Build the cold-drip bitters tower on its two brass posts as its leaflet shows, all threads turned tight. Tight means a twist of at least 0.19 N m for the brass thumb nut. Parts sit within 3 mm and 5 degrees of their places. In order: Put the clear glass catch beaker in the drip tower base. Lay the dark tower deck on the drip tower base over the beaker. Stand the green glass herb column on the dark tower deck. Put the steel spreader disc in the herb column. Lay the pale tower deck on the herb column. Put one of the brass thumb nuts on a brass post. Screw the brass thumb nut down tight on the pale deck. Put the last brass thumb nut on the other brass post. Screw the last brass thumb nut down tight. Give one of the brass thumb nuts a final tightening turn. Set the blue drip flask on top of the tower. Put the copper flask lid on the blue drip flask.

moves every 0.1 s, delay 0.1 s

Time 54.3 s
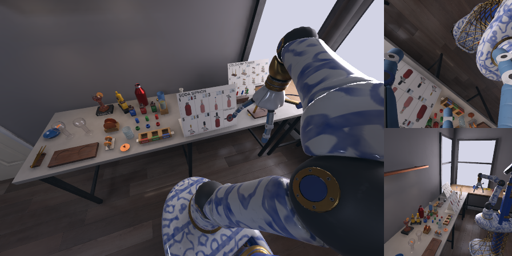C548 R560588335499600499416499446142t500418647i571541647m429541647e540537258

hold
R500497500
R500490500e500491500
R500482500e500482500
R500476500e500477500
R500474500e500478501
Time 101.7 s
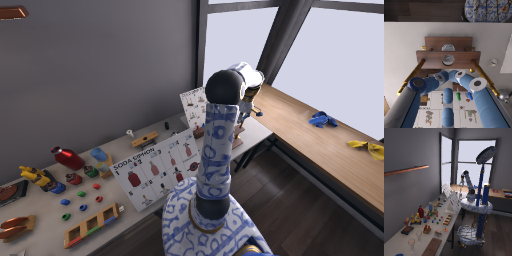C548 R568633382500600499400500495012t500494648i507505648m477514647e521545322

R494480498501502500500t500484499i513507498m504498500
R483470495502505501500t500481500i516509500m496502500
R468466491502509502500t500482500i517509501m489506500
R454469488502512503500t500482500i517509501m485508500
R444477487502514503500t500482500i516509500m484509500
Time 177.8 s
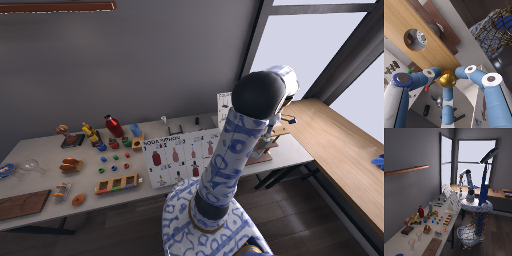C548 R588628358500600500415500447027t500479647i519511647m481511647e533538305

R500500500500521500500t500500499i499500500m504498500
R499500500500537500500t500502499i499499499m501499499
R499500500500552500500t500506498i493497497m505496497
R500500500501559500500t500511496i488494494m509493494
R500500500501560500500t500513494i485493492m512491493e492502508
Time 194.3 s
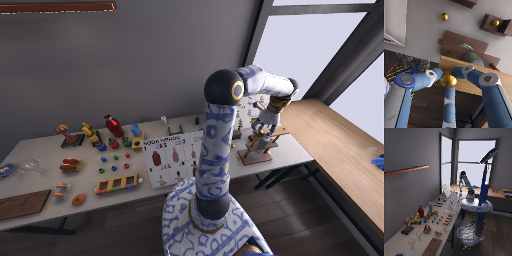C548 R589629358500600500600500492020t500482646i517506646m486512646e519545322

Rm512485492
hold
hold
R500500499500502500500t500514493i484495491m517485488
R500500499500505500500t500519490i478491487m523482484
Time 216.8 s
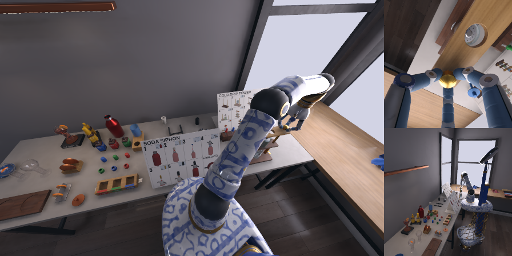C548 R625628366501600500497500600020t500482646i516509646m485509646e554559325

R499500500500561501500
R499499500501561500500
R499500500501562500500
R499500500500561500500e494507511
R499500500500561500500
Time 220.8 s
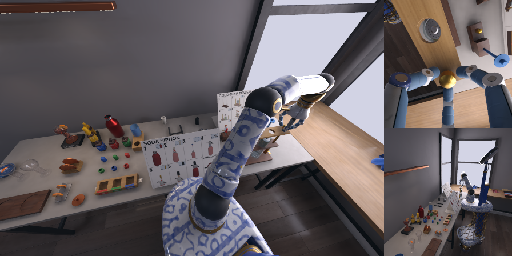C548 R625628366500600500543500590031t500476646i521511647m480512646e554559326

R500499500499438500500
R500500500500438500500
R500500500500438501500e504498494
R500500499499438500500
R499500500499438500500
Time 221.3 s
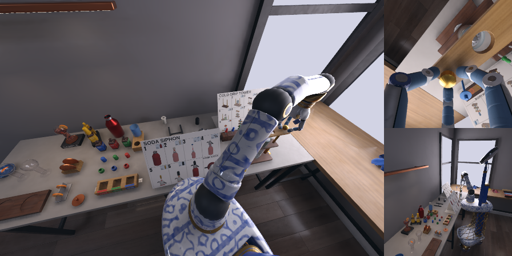C548 R625628366500600500447500585031t500476646i521511647m480512646e556558323

R499499500500438500500
R500499500500437500500
R500500500500437500500
R500500500499441500500
R500500500500463500500
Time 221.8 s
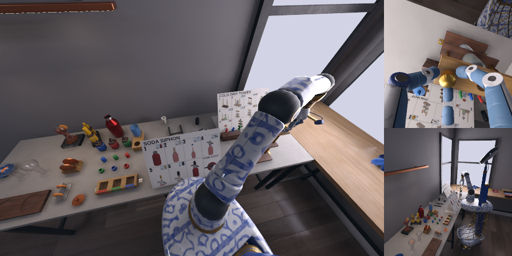C548 R625628366500600500401500489031t500476646i521511647m480512646e559557318

R500500500500485500500
hold
hold
R500499500500503500500t500502500i497499500m501499500
R500499500500507500500t500504500i495498500m503498500
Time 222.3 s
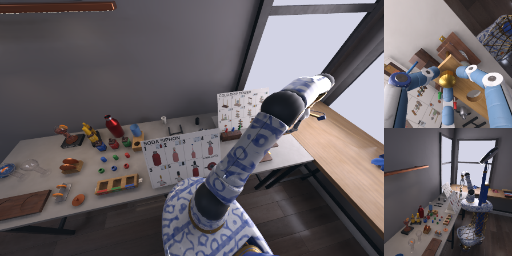C548 R625628366500600500410500457031t500477646i520511647m480512646e560557317

R500500501500513500500t500504500
R500500501501521500500t500504500i495497500m503498500
R500500500501537500500t500504500i499499499m503498500
R500500500500552500500t500499500i499500499m503498500
R499500500500559500500t500502499i495498498m502498499
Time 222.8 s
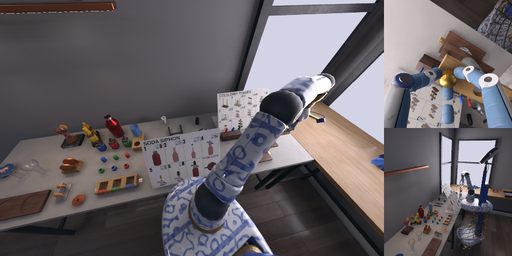C548 R625628366500600500400500499023t500481647i517509647m483510647e559557319

R499500500500561500500t500507497i489495496m507496496
R500500500501561500500t500512495i485492493m511493494
R500500500500561500500t500512495i486493493m512493494
R500500500500561500500i486493493e493505512
R500500500500562500500m511492494
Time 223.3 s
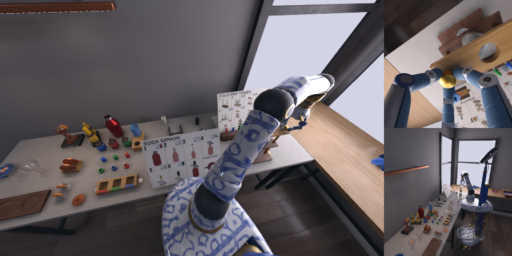C548 R625628366500600500443500582020t500482646i516508646m484510646e557558322

R500500500501561500500
R500500500501562500500
R500500500500561500500
R500500500500561500500
R500500500500561500500
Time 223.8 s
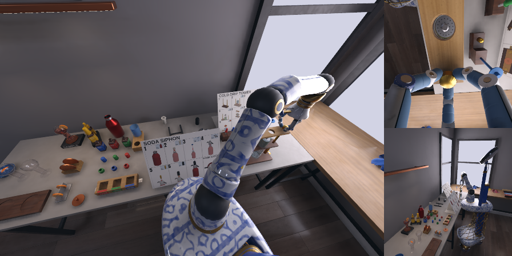C548 R625628366500600500548500588020t500482646i515508646m484510646e554560327

R500500500501562500500
R500500500501561500500
R499500500500561500500e494507511
R499500500500561500500
R499500500500562500500
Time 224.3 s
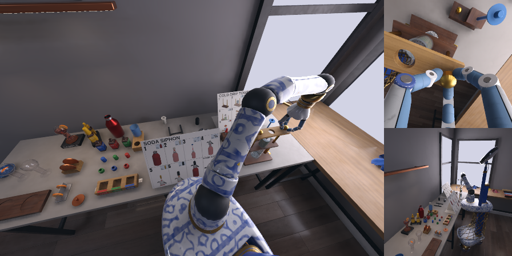C548 R625628366500600500600500498020t500482646i515509646m484510646e551563332

R499500500500562500500i487492493m511491493
R500500500500561500500
R499500500500561499500e495510510
R499500500500561499500
R499500500500561500500
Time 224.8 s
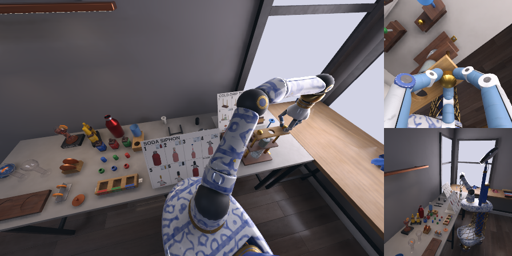C548 R625628366500600500534500406020t500482646i516508647m485510645e549568338

R499500500501562500500
R499500500500561500500
R499500500500557500500m510490494e498510509
R499500500500537500500
R499500500500514500500
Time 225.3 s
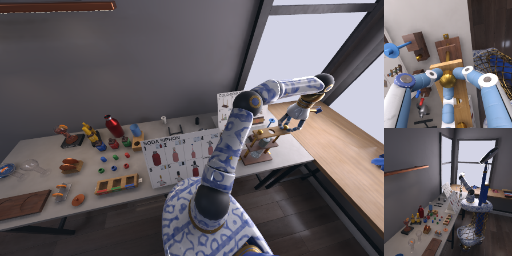C548 R625628366500600500441500419020t500482646i516508647m485509645e548571341

hold
hold
R500500500500494500500t500508496i489495495m507493496
R500500500500485500500t500503499i496498499m502498499
R500500501500466500500t500499500i501500500m500501500
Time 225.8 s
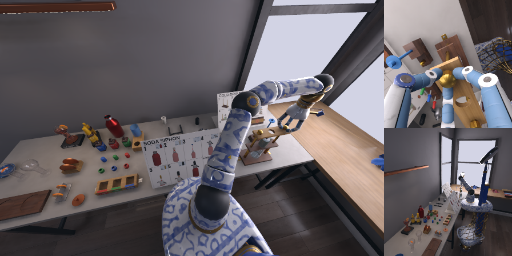C548 R625628366500600500435500424020t500481646i516509647m484509646e548572341

R499500501500448500500t500499500i502500500m500501500
R499500500500439500500t500498500i502500500m499501500
R500500500499438500500t500498500i502500500m498501500
R501500500499438500500t500497500i502500499m497502500e503494494
R501499500500438500500m499501500
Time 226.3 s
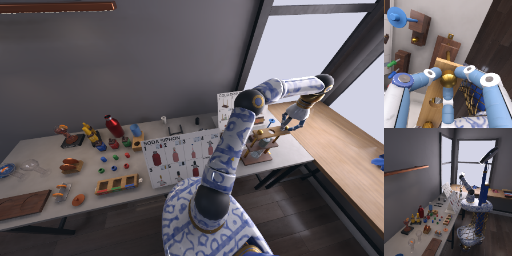C548 R625628366500600500513500401026t500479647i519510647m483510646e549568338

R500499500500438500500i502501500
R499499500500437500500t500499500m499500500
R500500500499437500500i501501500
R500500500499437500500i500501500m498501501
R500499500500437500500e504495493
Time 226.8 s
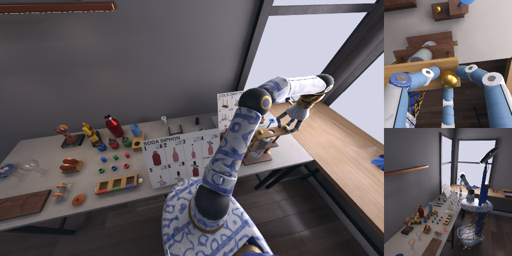C548 R625628366501600500598499479031t500476647i521511647m480511646e551563332

R500499499500438501500
R500500500499438500500
R500500500499438500500
R500500500500438500500
R500499500500438500500
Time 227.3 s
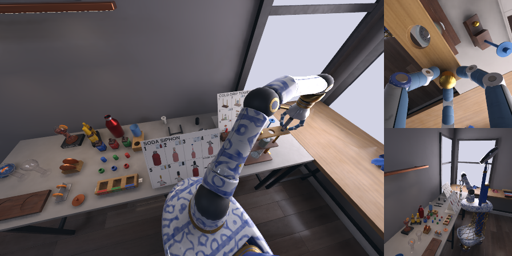C548 R625628366500600500570500571031t500476647i521512647m479512647e553561329

R500500499499438500500
R500499500499437500500
R500500500500438500500
R500500500500438500500
R500500500499438500500
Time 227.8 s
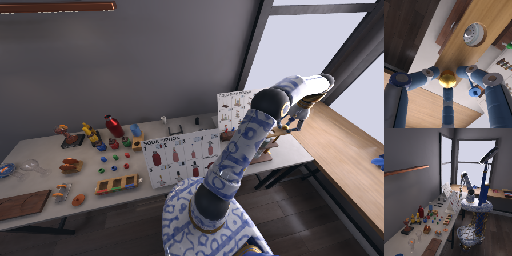C548 R625628366500600500457500590032t500476647i521512647m479512647e556558322

R500499500499438500500e504498494
R500500500500438500500
R500500500500438500500
R500500500500438500500
R500499500500442500500
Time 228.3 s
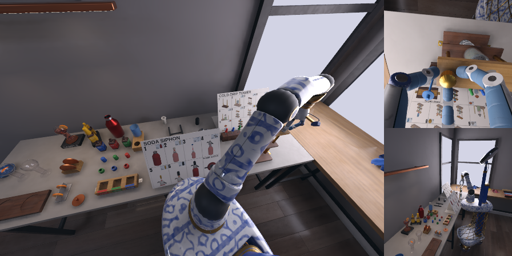C548 R625628366500600500401500511032t500476647i521512647m479512647e559557319

R499499500500463500500
R499499500500485500500
hold
R500500500
R500500500500501500500t500503500i497499500m503498500
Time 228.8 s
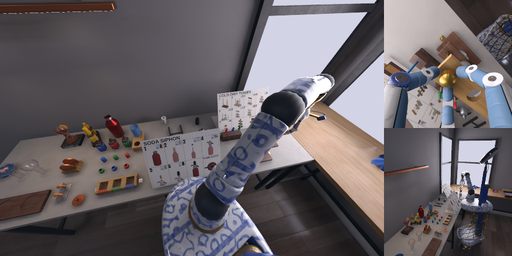C548 R625628366500600500410500457032t500476647i521512647m479512647e560557317

R500500500500503500500t500505500i495498500m504497500
R500500500500507500500t500505500m505497500
R500500500500513500500t500505500i495497500m505497500
R500500500500521500500t500501500i500500499m505497500
R500500500500537500500t500504498i494497497m505497497
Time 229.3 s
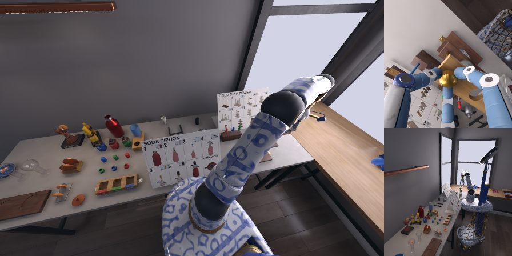C548 R625628366500600500406500466023t500481647i518510647m483510647e560557317

R500500499500552500500t500508496i488494494m509494494
R500500499500560500500t500511495i486493493m512493493
R500500499500562500500t500511495i485492493m513492493
R500500500500562500500i487492493e492504511
R500500500500561500500
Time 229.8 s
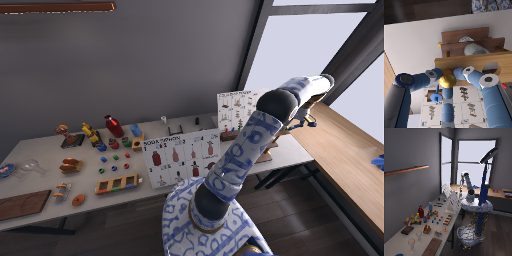C548 R625628366500600500420500560020t500482646i516510646m484509646e557558322

R500500500501561500500
R500500500501561500500
R499500500500561500500
R499500500500562500500
R500500500500562500500
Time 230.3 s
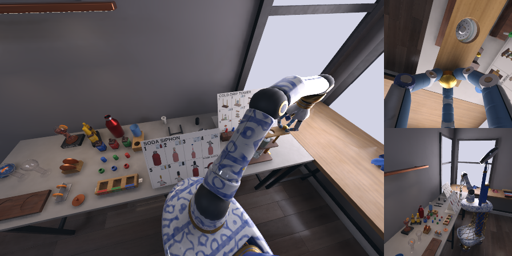C548 R625628366500600500506500600020t500482646i516509646m484509646e555559326

R500500500501561500500
R500500500501560500500e494507511
R499500500500560500500
R499500500500562500500
R500500500500562500500
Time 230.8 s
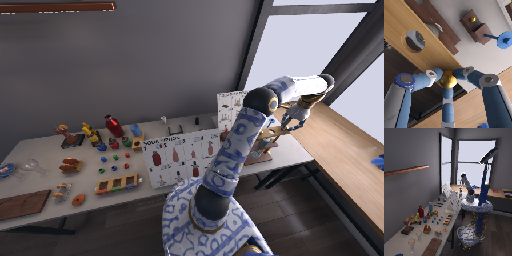C548 R625628366500600500595500530020t500482646i516509646m484509646e551563331

R500500500501561500500
R500500500500561500500
R500500500500560499500
R500500500500562499500
R500500500501562499500e495509511
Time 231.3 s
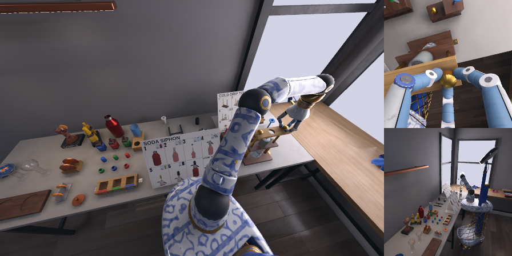C548 R625628366500600500570499429020t500482646i516509646m484509646e550566335

R500500500501561500500
R500500500500561500500
R500500500500562500500
R500500500500561500500
R500500500500557500500
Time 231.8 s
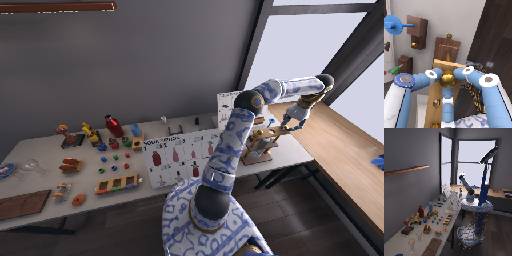C548 R625628366500600500479500402020t500482646i516509646m484509646e549570339

R500500500500537500500
R500500500500515500500
hold
hold
R500500500500494500500t500508497i490494496m510494495
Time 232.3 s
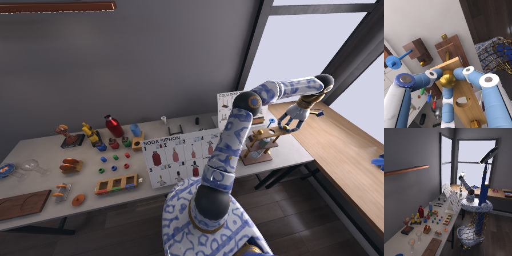C548 R625628366500600500431500427020t500482646i516509646m484509646e548572341

R500500500500485500500t500503499i497498499m504498499e498500500
R500500500500467500500t500499500i501500500m500501500
R500500500500451500500t500499500m499501500
R500500500500442500500t500498500i502500500m499502500
R500500500500439500500t500498500i502500500m498502500e500492493
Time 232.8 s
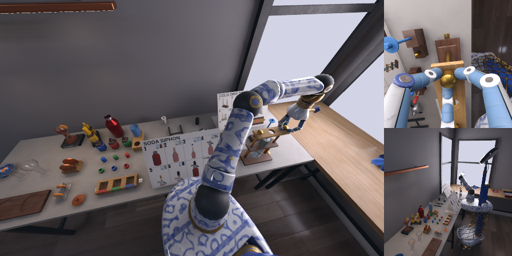C548 R625629366500600500468500405024t500480647i517511647m483509647e549570339

R499499500500439500500t500497499i503501499m498502499
R500500500499439500500m497502500
R500499500500440500500t500498500i501501500m498501500
R500500500500440500500
R500499499500439500500i501500501e502493493
